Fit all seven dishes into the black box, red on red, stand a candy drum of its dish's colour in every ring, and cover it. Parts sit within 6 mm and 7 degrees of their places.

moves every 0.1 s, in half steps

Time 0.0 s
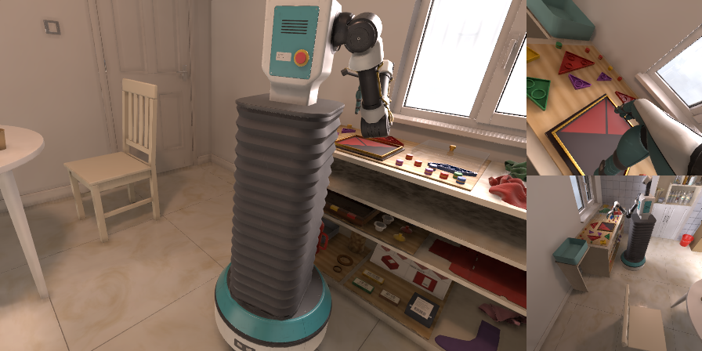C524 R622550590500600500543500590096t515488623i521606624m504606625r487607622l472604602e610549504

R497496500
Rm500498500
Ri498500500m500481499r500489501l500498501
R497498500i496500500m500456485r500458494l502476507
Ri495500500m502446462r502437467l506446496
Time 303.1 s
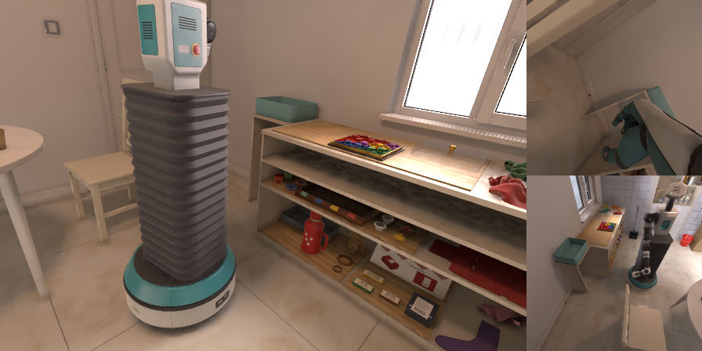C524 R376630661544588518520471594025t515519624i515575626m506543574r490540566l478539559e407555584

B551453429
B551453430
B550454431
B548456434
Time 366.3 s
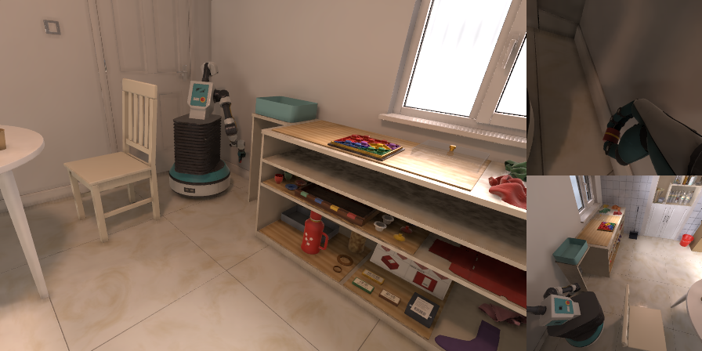C524 R459745904499600492506508599020t515528624i524563626m507564625r490542556l478542551e442646823

R498490501e498496501
R500482503e498488501
R500472503e498480501
R500466503e496474501
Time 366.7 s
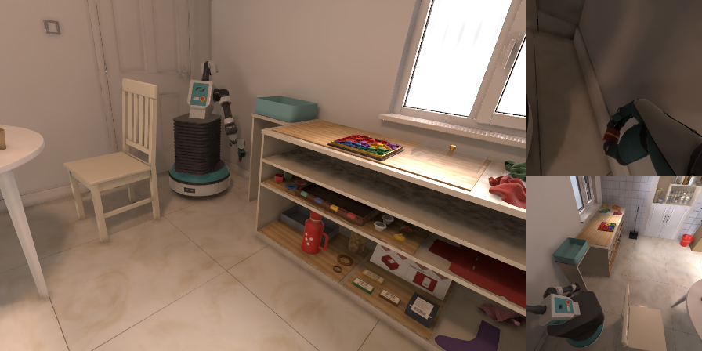C524 R459742905500600492506508600020t515528624i524563626m507564625r490542556l478542551e441644823

R498460501503500500500e494468499
R498452501e494462499
R500446500e496456498
R501440502e497454497
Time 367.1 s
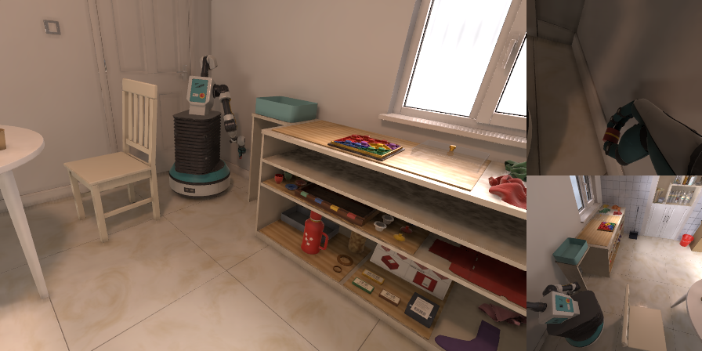C524 R459734905499600494506506600020t515528624i524563626m507564625r490542556l478542551e440637822

R500442500e497454497
R499446498e496456498
R499450498e493458501
R499452498e493458501
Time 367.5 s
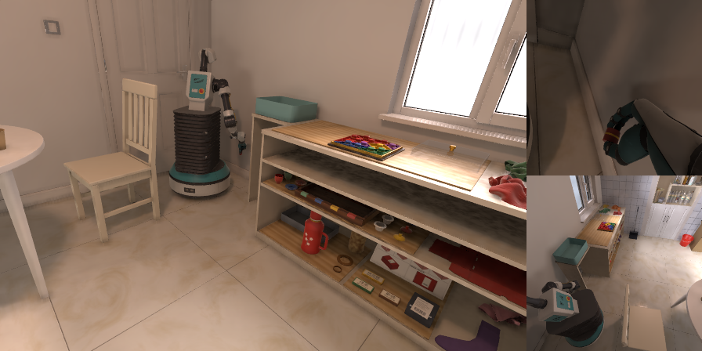C524 R459723905499600494506506600020t515528624i524563626m507564625r490542556l478542551e440628822

R500452500e493458501
R500450500e496458501
R499450498e494456499
R499450498e494456499
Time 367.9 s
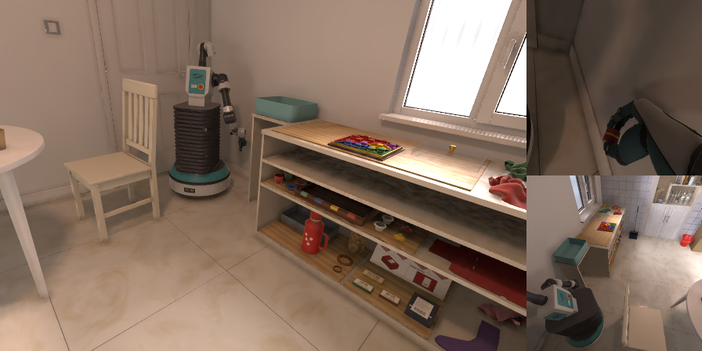C524 R459714905499600494506506600020t515528624i524563626m507564625r490542556l478542551e438619822

R499452498e496456501
R500448500e497456500
R499450498e496456501
R499448498e496456501
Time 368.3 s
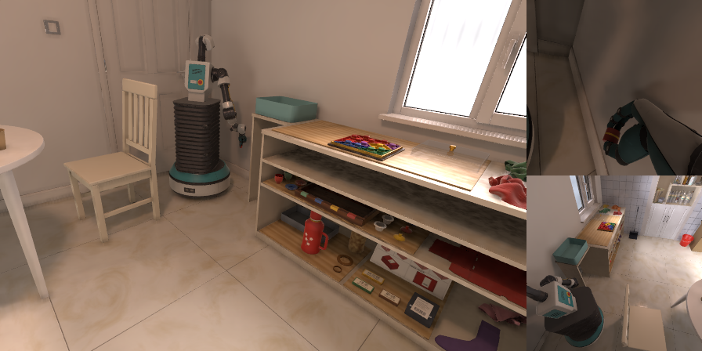C524 R459705905499600494506506600020t515528624i524563626m507564625r490542556l478542551e437611822

R499452498e496456501
R499452498e496458501
R499454498e496458501
R497450500e497456500
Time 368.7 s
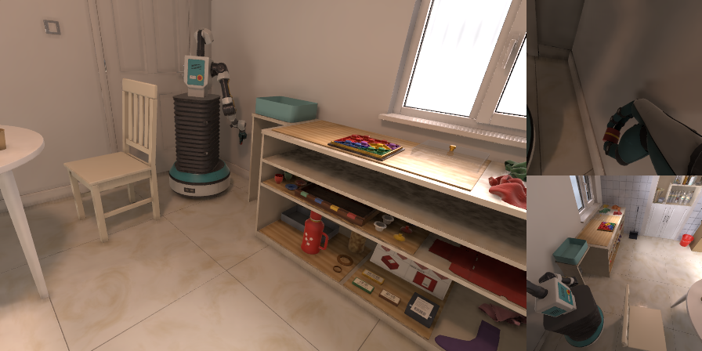C524 R459696905499600494506506600020t515528624i524563626m507564625r490542556l478542551e436602822

R499450498e497456500
R499452498e498456501
R500450500e498456501
R498452501e498456501
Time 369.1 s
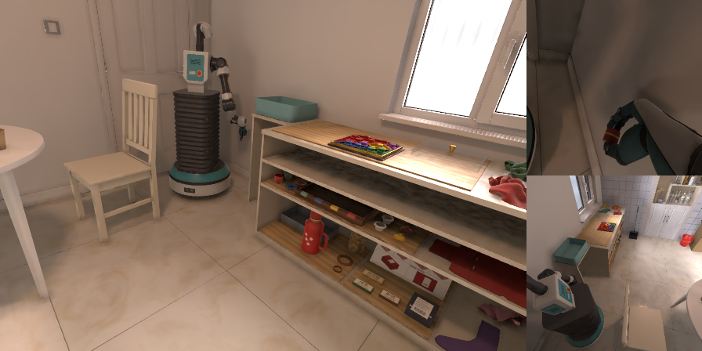C524 R459687905499600494506506600020t515528624i524563626m507564625r490542556l478542551e436594821

R500450500e500456500
R499454498e498456501
R499452498e498456501
R499452498497500500500e498456501
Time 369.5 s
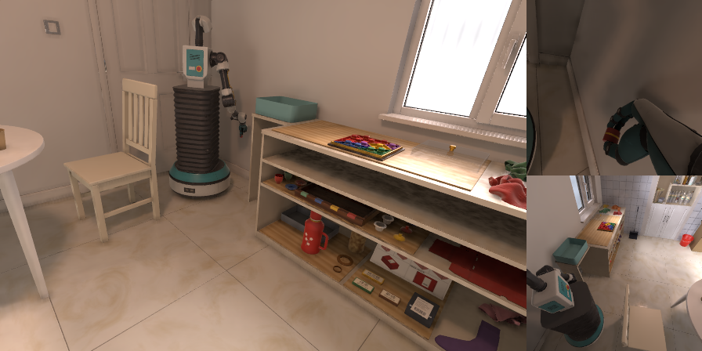C524 R459678905499600494506506600020t515528624i524563626m507564625r490542556l478542551e435585821

R499450498e500456500
R499450498e500456500
R497452500e499456498
R497454500e498456501
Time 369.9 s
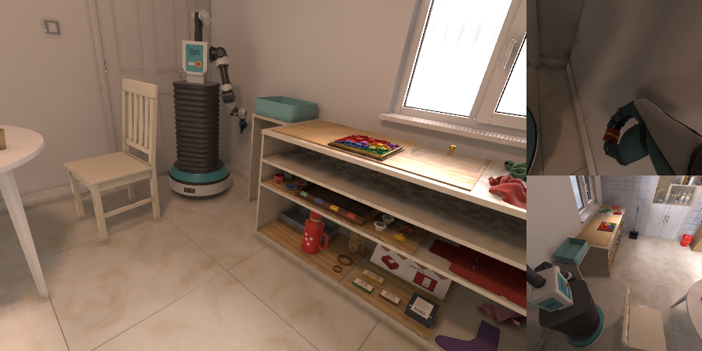C524 R459669904499600493506507600020t515528624i524563626m507564625r490542556l478542551e435576821

R499454498e498456501
R499454498e500454500
R499454498t503510498m499496499r500501500e500454500
R498452501e500454500
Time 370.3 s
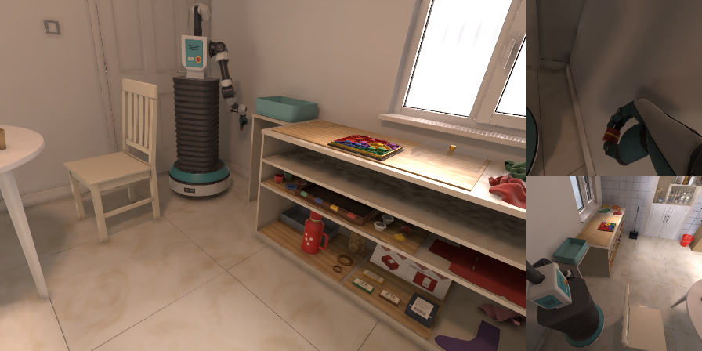C524 R459662904499600493506507600020t515528624i524563626m507564625r490542556l478542551e434568821

R498452501e501454502
R498454501e500454503
R499458498e499454506
R499464498e498458510
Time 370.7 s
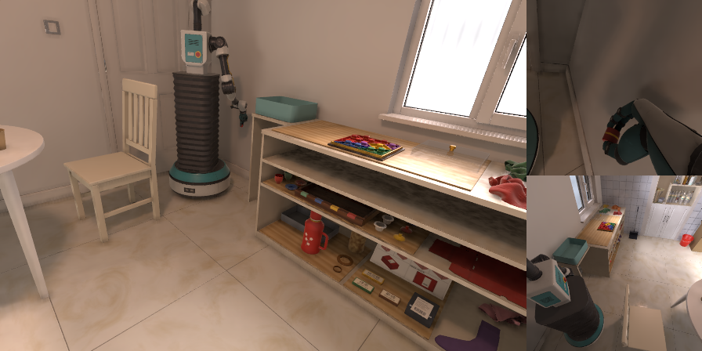C524 R459652904499600493505507600020t517528625i524563626m506564625r490543556l478542551e434559821

R498474501e499468508
R498482501t500510498m500497499e501480504
R498488501e503492500
hold
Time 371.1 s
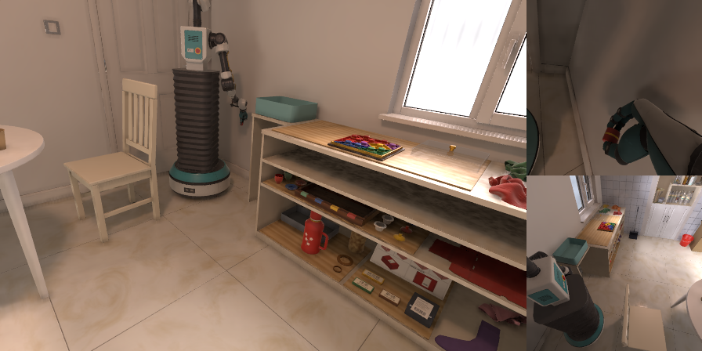C524 R459649904499600493505507600020t516528625i524563626m506564625r490543556l478542551e434554822

hold
R500496500
hold
hold
R493478508500498500500
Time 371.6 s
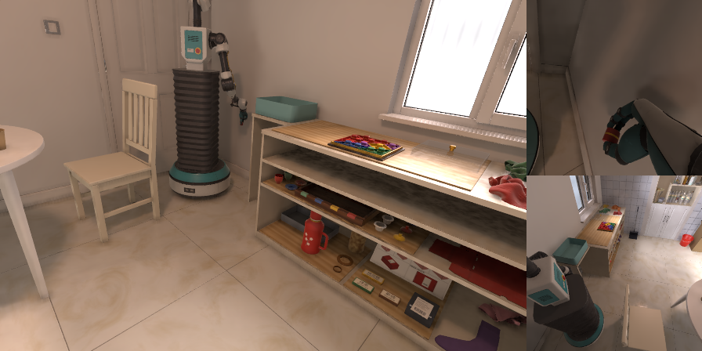C524 R459648904499600493505507600020t516528625i524563626m506564625r490543556l478542551e434554822

R488458514500494500500
R481432521500492500500
R474416526503488500500
R468396534503486500500
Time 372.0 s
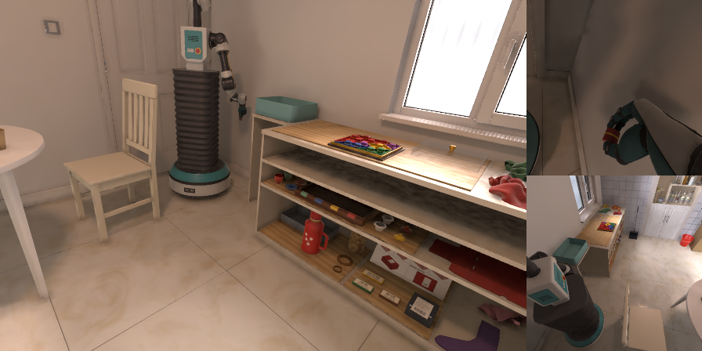C524 R455635908500600494499506600020t516528625i524563626m506564625r490543556l478542551e435553818

R466386535503484500500
R466380538503484500500
R465380536504484502500
R464380539503484503500
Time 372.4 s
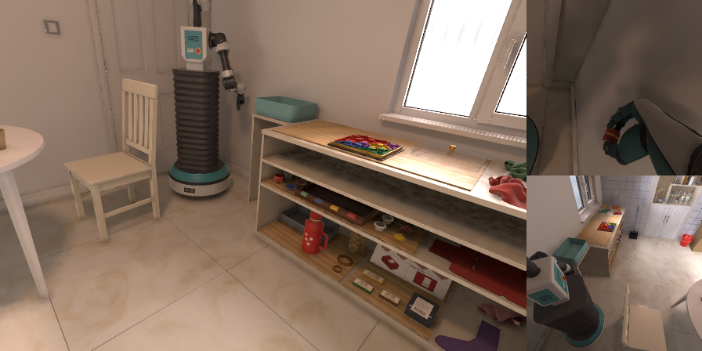C524 R450616914500600496490504599020t516528625i524563626m506564625r490543556l478542551e437551816

R464382539501482502500
R464382539503482500500
R464382539503482500500
R464380539504484502500
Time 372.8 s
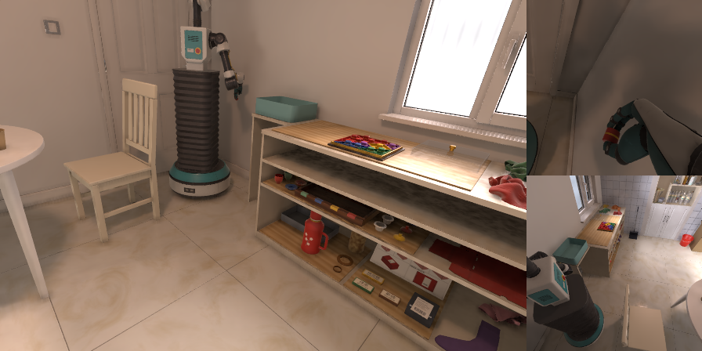C524 R442590922500600498477502597020t516528625i524563626m506564625r490543556l478542551e441551820

R464382539504484502500t500510498
R463380537503484500500
R463384537503484500500
R468398534501486502500
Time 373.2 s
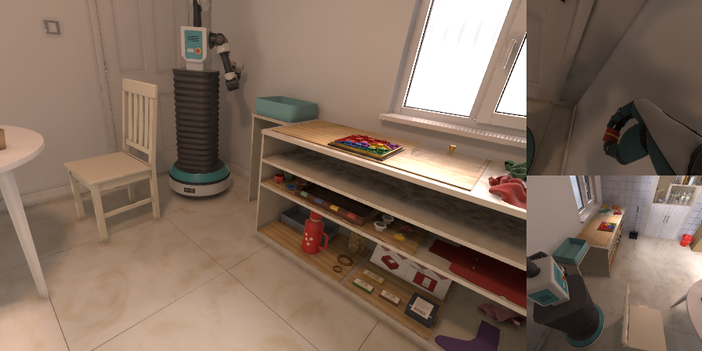C524 R436568929500600501467499594020t515528625i524563626m506564625r490543556l478542551e442555833

R474418528501488502500
R479440519501490502500
R486460511
R492476506
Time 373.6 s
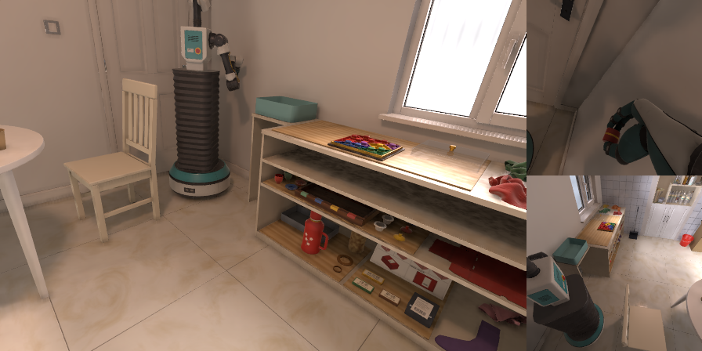C524 R433558932499600501462498592020t515528625i524563626m506564625r490543556l478542551e441556845

R494486505
hold
hold
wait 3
R496498501
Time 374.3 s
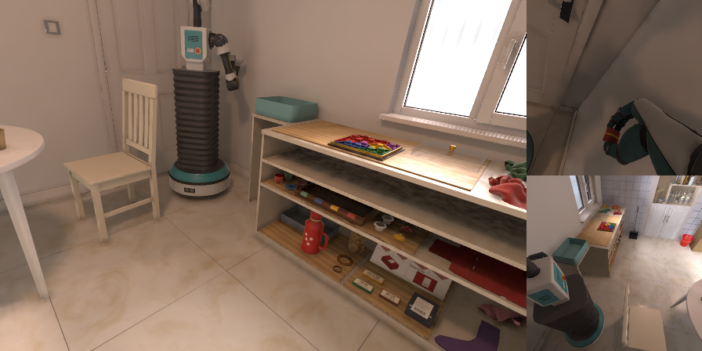C524 R432557932499600502462498592020t515528625i524563626m506564625r490543556l478542551e441556847

R494498502
hold
hold
hold
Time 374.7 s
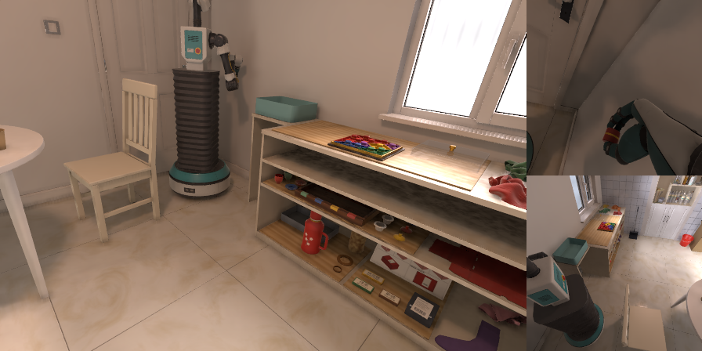C524 R432557932499600502462498592020t515528625i524563626m506564625r490543556l478542551e439557847

hold
B498499499
B494497499
B490494498
R499498496 B486491496
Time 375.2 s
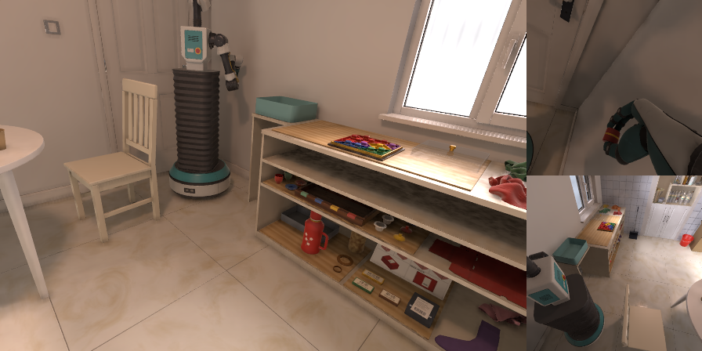C524 R433557931499600501462499593020t515528625i524563626m506564625r490543556l478542551e441556845

B482489495
B478487494
B474485493
B471483492
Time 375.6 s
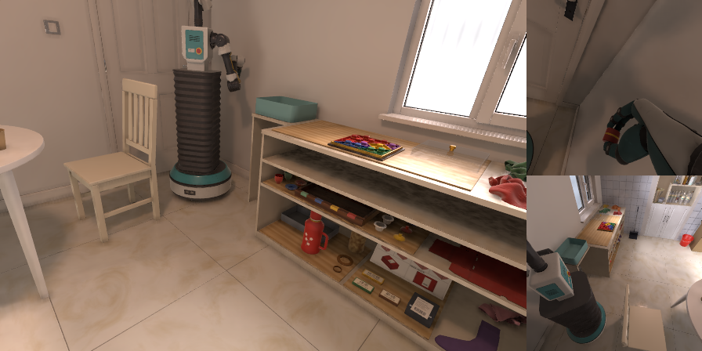C524 R439557920499600501464498593020t515528625i524563626m506564625r490543556l478542551e445556834

B468481492
B465479491
B462477490
B460476489
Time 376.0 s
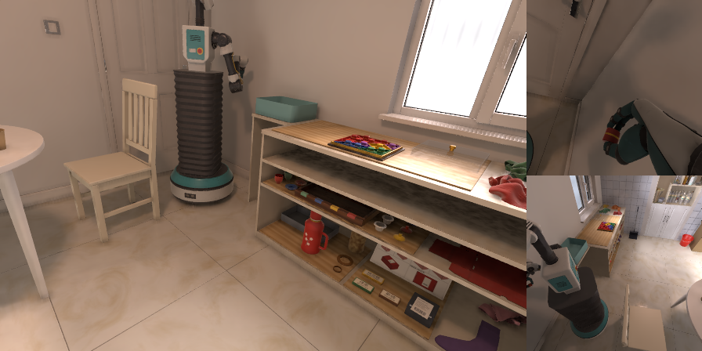C524 R447557902499600501466498594020t515528625i524563626m506564625r490543556l478542551e451556816

B458475489
B456474488
B454473488
B453472488
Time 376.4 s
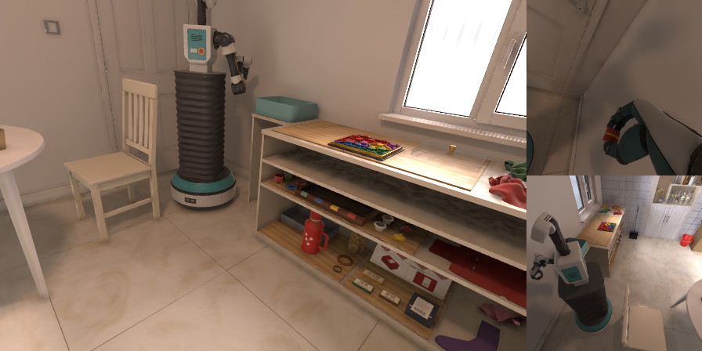C524 R458557879499600501470498595020t515528625i524563626m506564625r490543556l478542551e458556794

B452472488
B452471487
B452471487
B452471487
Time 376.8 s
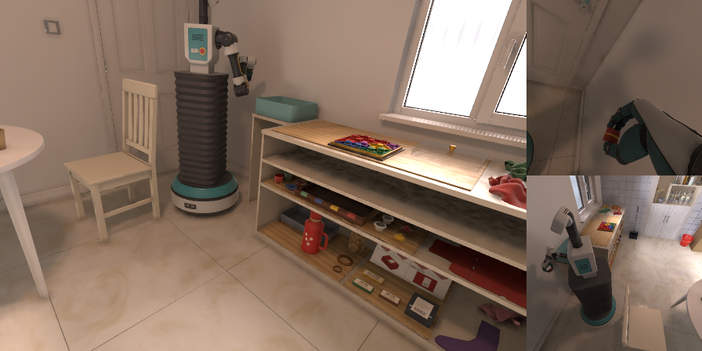C524 R468557854499600502473498596020t515528625i524563626m506564625r490543556l478542551e465556769

B453473488
B453473488
B455474488
B457474488
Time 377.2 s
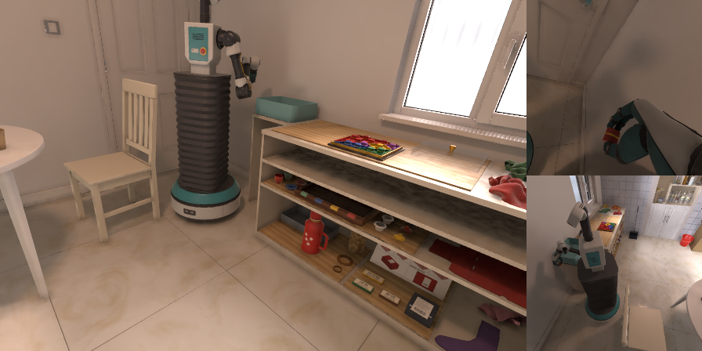C524 R477557829499600502477498597020t515528625i524563626m506564625r490543556l478542551e471557744

B460476489
B462478490
B464479491
B467480492
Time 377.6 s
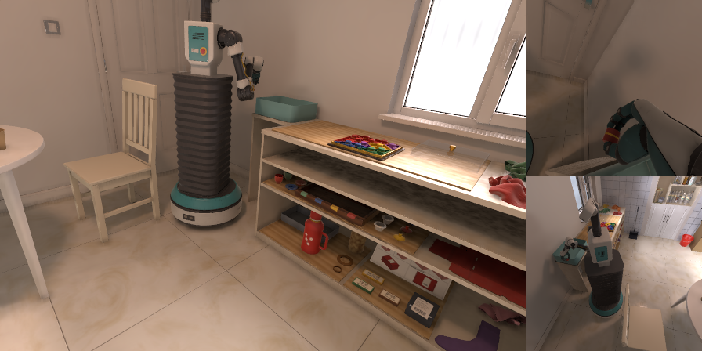C524 R484557809499600502480498598020t515528625i524563626m506564625r490543556l478542551e475557724

B470482492
B474485493
B478487494
B482489495
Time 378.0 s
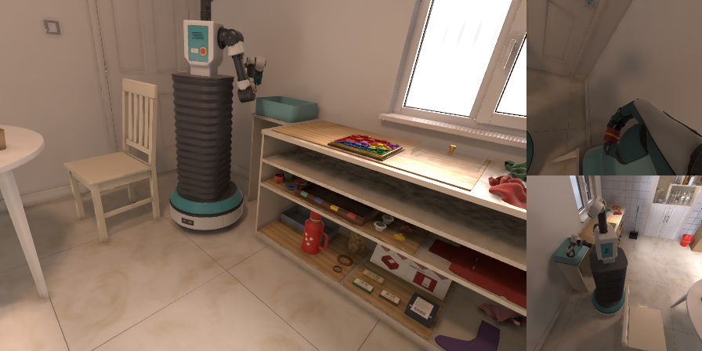C524 R488557794499600502482498598020t515528625i524563626m506564625r490543556l478542551e477557709

B486491496
B490494497
B493496499
hold
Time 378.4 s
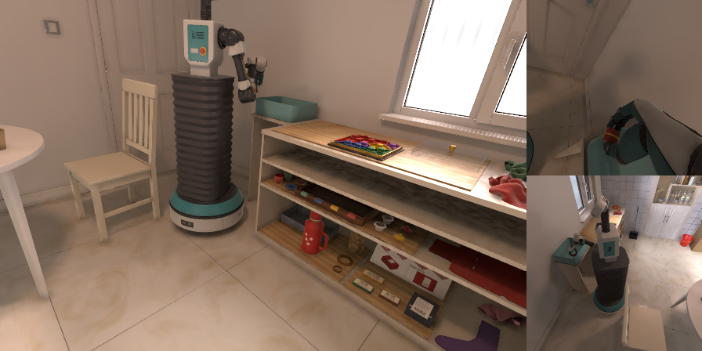C524 R490557788499600502483498598020t515528625i524563626m506564625r490543556l478542551e478557704

B496498499
B490496497
B481493495
B474490493
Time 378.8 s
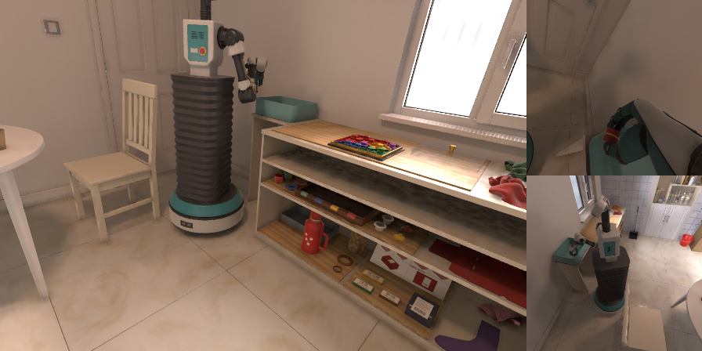C524 R490558785499600501483499599020t515528625i524563626m506564625r490543556l478542551e479556698

R497494490502498499500t502511497 B467487492
B462485491
B457483489
B452482488
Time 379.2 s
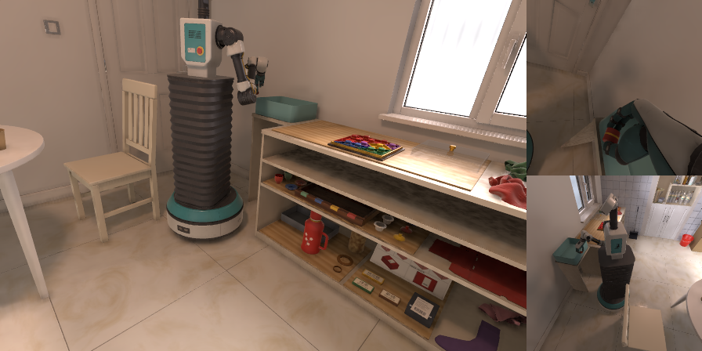C524 R493557764500600502485498599020t515528625i524563626m506564625r490543556l478542551e479556679

B449481487
B446479486
B445479486
B444479486
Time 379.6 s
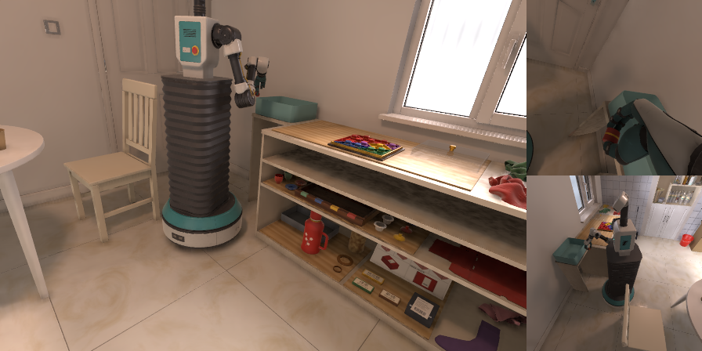C524 R494557741500600502489498599020t515528624i524563626m506564625r490543556l478542551e478556653

B445479486
B448480487
B450481488
B455482489
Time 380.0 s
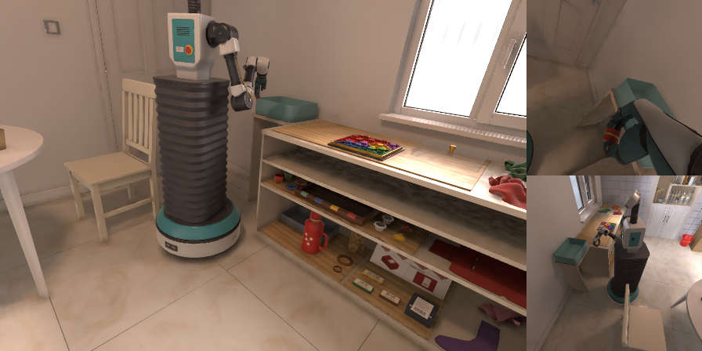C524 R495557709500600502493498600020t515528624i524563626m506564625r490543556l478542551e475557627

B459484489
B465487491
B471489493
B478491494
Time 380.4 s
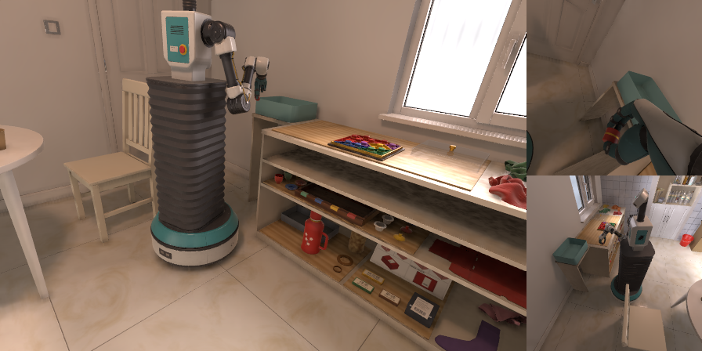C524 R495557690500600502496498600020t515528624i524563626m506564625r490543556l478542551e473557609

B484494496
B492497498
B498498499
B500495499
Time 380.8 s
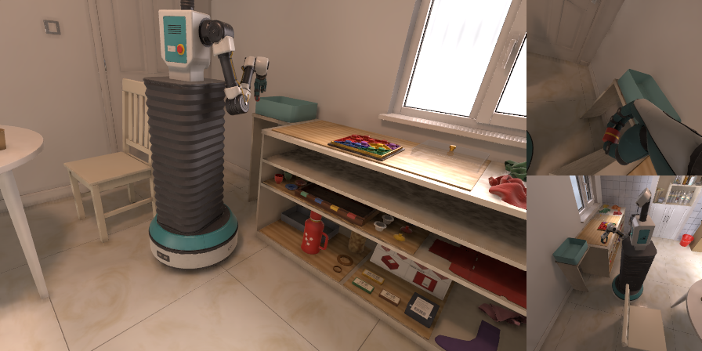C524 R496557685500600502496498600020t515528624i524563626m506564625r490543556l478542551e472557604

B499491497
B498486496
B496481494
Rt500510497 B495476493
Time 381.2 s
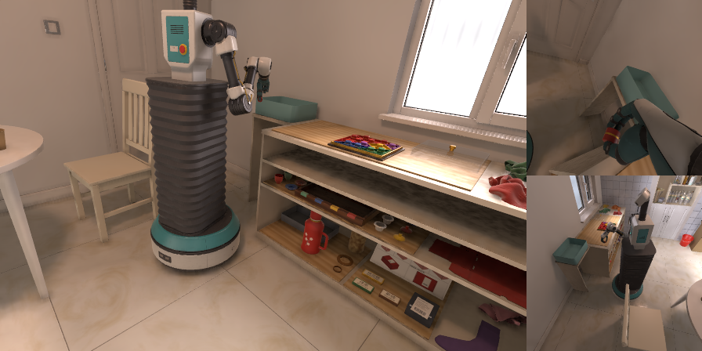C524 R500557683500600501497499600020t515528624i524563626m506564625r490543556l478542551e477556598

B495472491
B495468490
B494464489
B493461488
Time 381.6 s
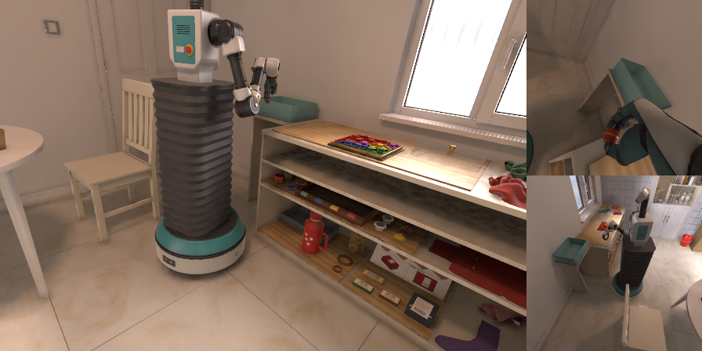C524 R512557670500600502500498600020t515528624i524563626m506564625r490543556l478542551e487556588

B493458486
B492456486
B492453485
B491452485
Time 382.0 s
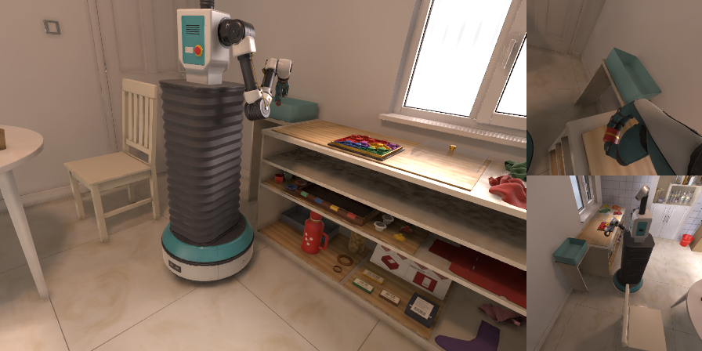C524 R529557654500600502505498600020t515528624i524563626m506564625r490543556l478542551e499556574

B491451484
B491450484
B491449484
B491449484
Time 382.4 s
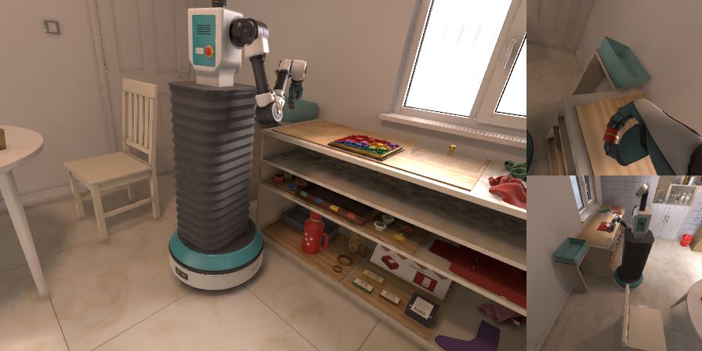C524 R547557635500600502509498600020t515528624i524563626m506564625r490543556l478542551e513556556

B491450484
B491451485
B492452485
Rt502510498m500496498 B492455486
